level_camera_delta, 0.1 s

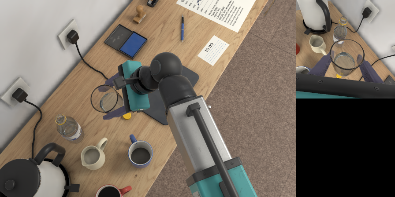R -110 772 287, -61 80 -2, -20 -12 97, 77. Camera 978, 2 93 36, 100 -2 0

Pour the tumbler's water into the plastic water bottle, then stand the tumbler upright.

R471493504510509488490
